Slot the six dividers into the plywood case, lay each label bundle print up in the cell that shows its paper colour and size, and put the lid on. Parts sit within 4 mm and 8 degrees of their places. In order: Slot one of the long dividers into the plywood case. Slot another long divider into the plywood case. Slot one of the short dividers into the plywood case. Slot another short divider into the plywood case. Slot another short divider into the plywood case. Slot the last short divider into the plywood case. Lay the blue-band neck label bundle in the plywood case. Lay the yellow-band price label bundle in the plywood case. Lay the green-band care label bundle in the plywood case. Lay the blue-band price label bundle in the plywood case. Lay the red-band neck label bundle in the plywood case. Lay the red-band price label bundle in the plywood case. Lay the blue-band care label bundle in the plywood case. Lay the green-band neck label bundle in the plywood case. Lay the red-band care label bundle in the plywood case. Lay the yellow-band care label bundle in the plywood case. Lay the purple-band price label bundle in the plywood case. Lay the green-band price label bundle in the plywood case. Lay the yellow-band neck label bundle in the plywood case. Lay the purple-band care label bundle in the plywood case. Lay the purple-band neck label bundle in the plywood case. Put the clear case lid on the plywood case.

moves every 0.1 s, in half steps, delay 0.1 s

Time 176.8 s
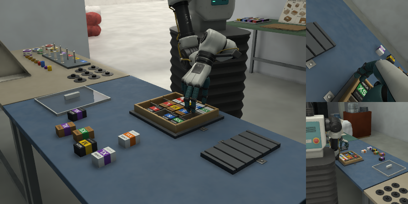C523 R537606493498600501440500420070t515504625i524590625m507590626r490540566l478539559e543588587

hold
hold
hold
hold
hold
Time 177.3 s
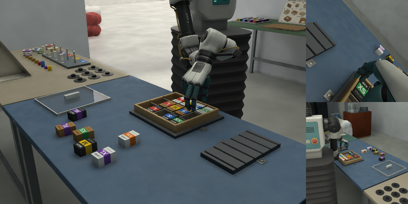C523 R536605494498600501440500420070t515504625i524590625m507590626r490540566l478539559e542588587

hold
hold
hold
R465498498500504500500
R426500496500506500500
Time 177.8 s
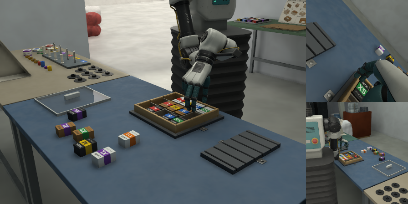C523 R537605494498600501440500420070t515504625i524590625m507590626r490540566l478539559e542588587

R393502494500510500500
R385502495499510498500
R382500494500512500500
R382500494498510501500
R384500493498510501500
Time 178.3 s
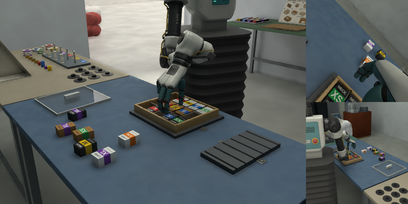C523 R509607492499600501433500426070t515504625i524590625m507590626r490540566l478539559e511586584

R382502494500512500500
R382500494500512500500
R382500494500512500500
R382500494498510501500
R384500493498510501500
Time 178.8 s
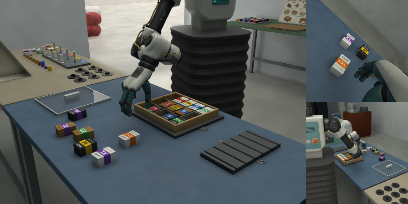C523 R480608490499600501426500433070t515504625i524590625m507590626r490540566l478539559e482574586

R384502493498512501500
R381502492500512500500
R381500492500512500500
R381500492498510501500
R382500494498510501500
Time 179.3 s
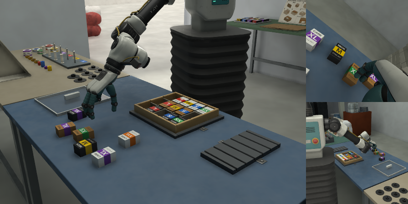C523 R450609488500600501420500440070t515504625i524590625m507590626r490540566l478539559e467560585

R385502495498510501500
R395500495498510501500
R415500496500508500500
R450498498
hold
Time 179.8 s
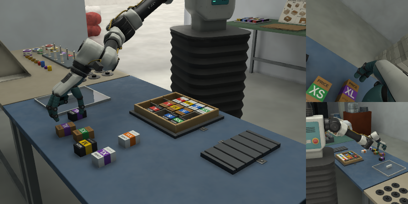C523 R424610487501600500416501446070t515504625i524590625m507590626r490540566l478539559e467555579

R503498501499500503500
hold
hold
R503518501
R504540500
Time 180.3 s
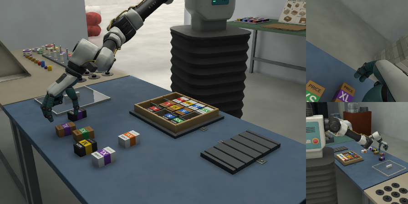C523 R423611487500600500415500447070t515504625i524590625m507590626r490540566l478539559e468556578

R506550500
R506540500
R504520500
R503504503
R501496504
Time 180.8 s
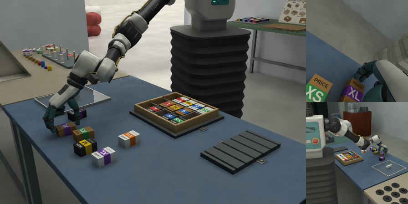C523 R423620486500600500416500447070t515504625i524590625m507590626r490540566l478539559e473560576

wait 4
R503494501
hold
hold
hold
Rt500503500i500495500m500495500
hold
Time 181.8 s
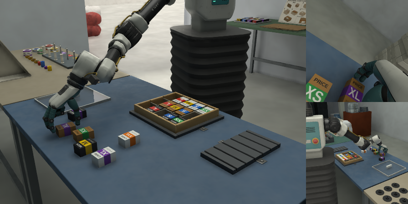C523 R423620486500600500415500447070t515504625i524590625m507590626r490540566l478539559e473560576

hold
Rt499503500i500495500m500495500
Rt499503500i500495500m500495500
Ri500495500m500494500
Rt500503500i500495500m500494500
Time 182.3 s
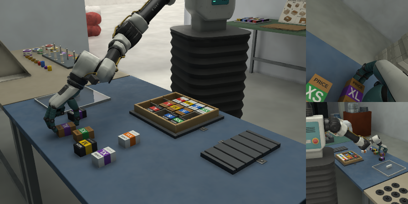C523 R423620486500600500415500447058t515508625i524582625m507582626r490540566l478539559e473560576

Rt500501500i500499500m500499499
Rt501507500i500498500m500497499r500500499l501501499
Rt501514499i499496499m499495498r500500497l501501497
R503476503t501515499i499494500m499493499
R503444503t501515498i499492499m500492498r500500497
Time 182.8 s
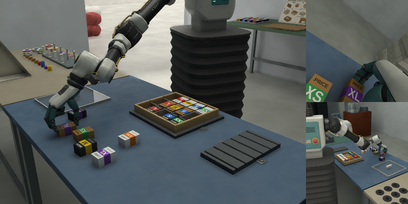C523 R423620486500600500415500447056t515510625i523580625m506580625r490540563l479539557e472560576

R519422510t500515498i500491499m500491498r500500497l500500498
R552426523500498500500l500500498
R584448536t500515499i500492499r500500497l500501498
R603472544500496500500
R608490547502496499500r500501497l500501498
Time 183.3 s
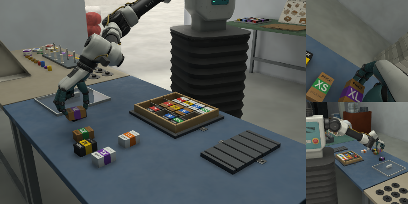C523 R437606492499600499416499445055t515509624i524579625m506579625r490540560l479540554e459549588

R610496548501496497500
R608498549501496497500
R607498549t501516499m500493499r499501498l500501498
R605498552502496499500
R606498554
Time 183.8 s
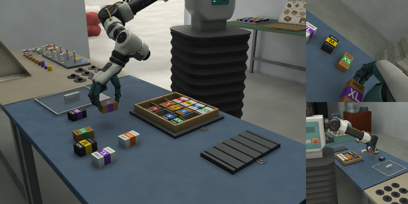C523 R463606504499600499418499443055t515509624i524579625m507579625r490542557l478542551e456548595

R601498558502496499500r500502499
R601498562501496497500
R598498565
R595500569500496500500
R592500574
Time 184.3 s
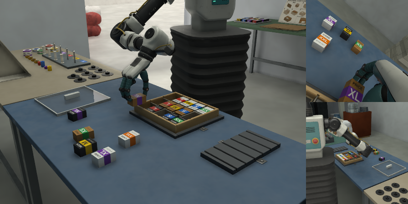C523 R487606519500600499420500440055t515509624i524579625m507580625r490543556l478542551e472571606

R589500577502496499500
R578504575
R564510568502498499500
R543512550500498500500
R522506524
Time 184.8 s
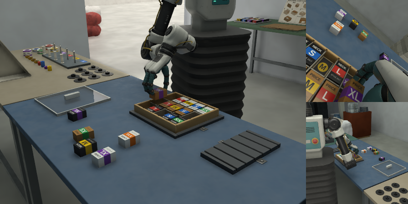C523 R505607536500600500421500438055t515509624i524579625m507580625r490543556l478542551e502589623

hold
hold
hold
hold
R506498498
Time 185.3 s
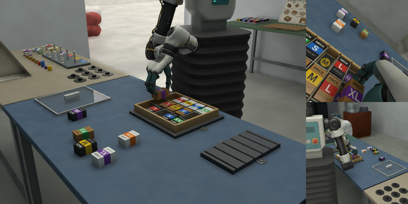C523 R505608537500600500421500438055t515509624i524579625m507580625r490543556l478542551e504589624

R506500498
R506500498
hold
hold
hold
R501502497
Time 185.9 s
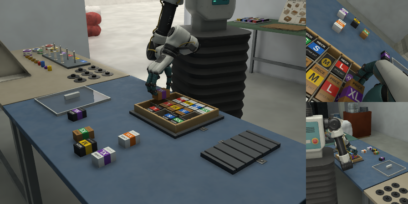C523 R505608537501600500421500438055t515509624i524579625m507580625r490543556l478542551e505589624

R500506496499502503500
R501520497
R502532499
R502538499
R502530499
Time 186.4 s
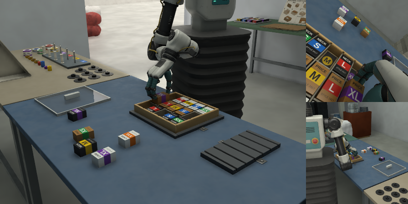C523 R505614536499600499421499439055t515509624i524579625m507580625r490543556l478542551e506589626

R503518501
hold
hold
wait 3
R501496497
hold
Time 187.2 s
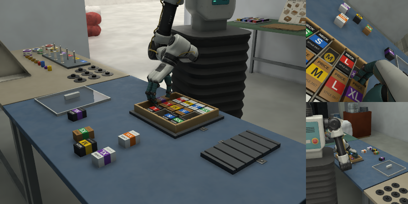C523 R505617536500600499421499439055t515509624i524579625m507580625r490543556l478542551e506589628

hold
hold
R503496501t501508500i499496500m500496500
R503492501t500501500i500499500m500499500
R502490499t500498500i500502500m500502500
R499486496t500496500i500504500m500504500
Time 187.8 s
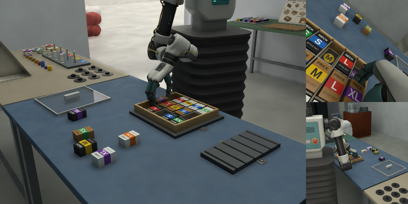C523 R505616536500600499421499439058t515507624i524580625m507580626r490543556l478542551e506589627

R485468482t500493500i500510500m500510500r500499502l500499501
R466452466t500494500r500496504l501497503
R442458443500502500500t500499500r500499505l501498505
R425478428i500501500r500497505
R416492419m500500499r500500506l500500502
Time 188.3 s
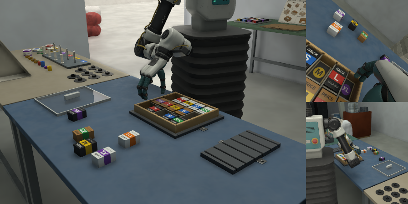C523 R494609526500600499420499440072t515503624i524590625m507590626r490541561l479539555e483580614

R416494419502502499500l500500502
R415494417
R415494417500502500500r500500502
R414496415498502501500l500500502
R415496417498502501500
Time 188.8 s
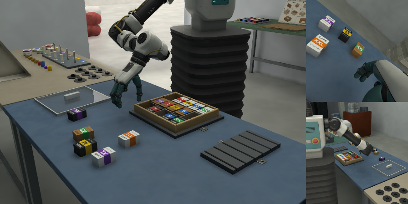C523 R474609508500600500420500441071t515504624i524589625m507590625r490540566l478539557e465563600

R415496417498502501500
R413498418499502503500l501500501
R413498418499502503500
R416500419
R423504427498502501500
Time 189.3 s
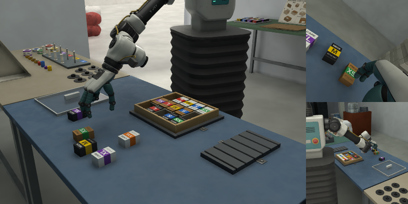C523 R449608485501600500418501443071t515504624i524589625m507590625r490540566l479539559e471562581

R439512440
R465510464499500503500
hold
R504500500
hold
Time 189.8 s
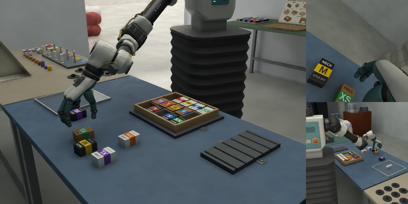C523 R440610477500600500418500443071t515504624i524589625m507590625r490540566l479539559e478562571

hold
hold
hold
R501496504
R502496506
hold
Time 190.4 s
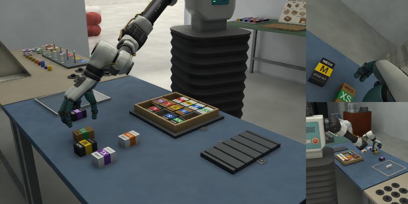C523 R440611477500600500418500443071t515504624i524589625m507590625r490540566l479539559e478563571

hold
hold
R503518501
R503540501
R503550503
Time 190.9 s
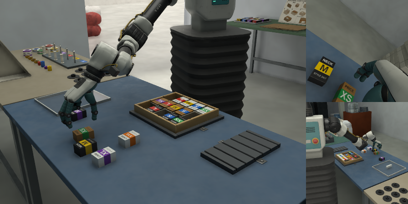C523 R440613477500600500418500443071t515504624i524589625m507590625r490540566l479539559e479563571

R503540501
R501522502
hold
R501496504
hold
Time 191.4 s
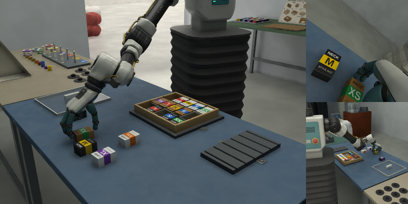C523 R440621477500600500418500443071t515504624i524589625m507590625r490540566l479539559e483565570

hold
hold
hold
R501494502
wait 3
Rt500505500i500495500m500495500
hold
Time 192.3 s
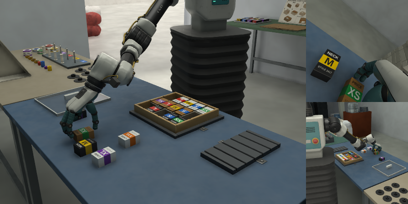C523 R440620477500600500418500443069t515504624i524588626m507589625r490540566l479539559e483565570

Rt500505500m500495501
Rt500505500i500495500m500495500
Rt500504500i500495500m500495500
Rt500504500i500495500m500495500
Rt500502500i500499500m500499500
Rt501508500i499498500m499498500r500500498l500500499
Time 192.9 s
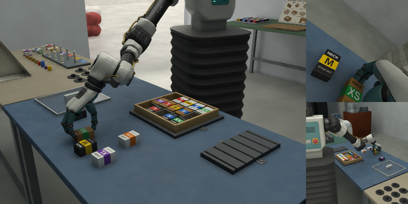C523 R440620477500600500418500443057t515509624i524582626m507582625r490540566l479539559e483565570

Rt501514499i499495500m499495499r500500497l500500497
Rt501516499i499494500m500494499
R501490502i500492499m500492498r500500497
R503462503t500515498i500491499r500500497l501501498
R508432505l501501498
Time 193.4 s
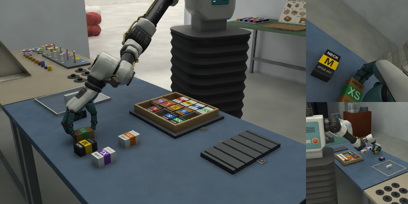C523 R440620477500600500418500443055t515511625i524582626m506582625r490540563l479539556e483565570

R537422512i499492499r500500497l501501498
R568434521m500493499r500500497l500500498
R596460528502498499500
R608482530r500501497l500500498
R612496530502498499500
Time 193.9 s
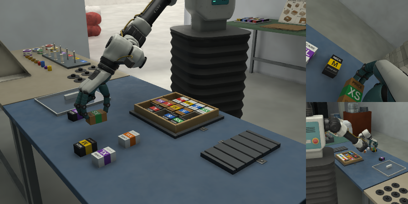C523 R457606481499600500418499442055t515511624i524581625m506581625r490540559l479540553e478566577

R613498532500498500500
R613498532r499501499l500501499
R613500532501496497500
R614498529
R612498530r500502499l500501499
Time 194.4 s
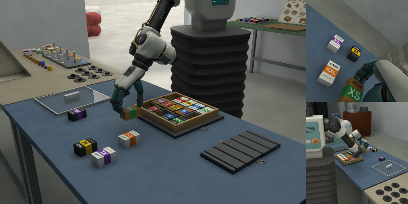C523 R484606489500600500420500440055t514511624i524581625m506581625r490541557l478541551e492578581

R612496530500498500500
R612498530
R612498530500498500500
R612498530
R610498531500498500500
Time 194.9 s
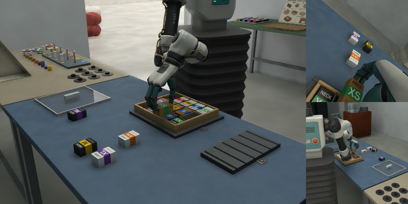C523 R509606495500600499420499440055t514511624i524581625m506581625r490543556l478542551e514587584

R608500530
R594506526500498500500
R577510522
R546508515500498500500
hold
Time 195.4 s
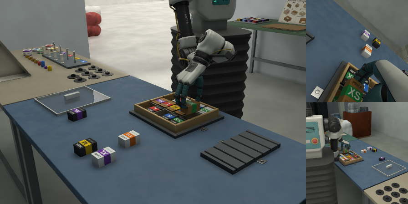C523 R533608501499600499421499438055t514511624i524581625m506581625r490543556l478542551e542589591

hold
hold
hold
hold
R503498501
R503498501
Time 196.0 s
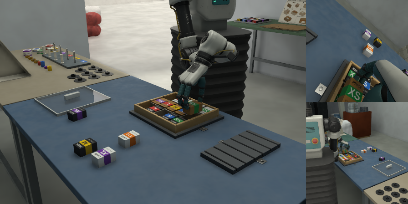C523 R533608501500600499421499438055t514511624i524581625m506581625r490543556l478542551e542589591

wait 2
R503500501
R504504500502500499500
R504518500
R503528501
R501532504
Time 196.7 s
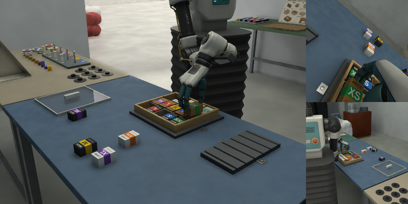C523 R534611501500600500421500438055t514511624i524581625m506581625r490543556l478542551e542589591

R501526502
R501514502
hold
hold
hold
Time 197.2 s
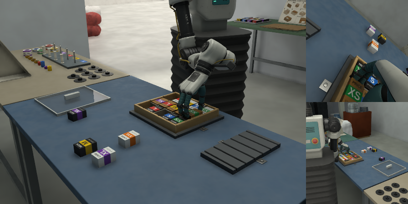C523 R533616501500600500421500438055t514511624i524581625m506581625r490543556l478542551e541590593

R501494502t501508500i500496500m500496500
R501492502t499500500i500499500m500499500
R503490501t500498500i500502500m500502500
R500484500t500496500i500504500m500504500
R489464498t500494500i500508500m500508500r500499502l500499501
R471446492t501494500r500500504l501497503
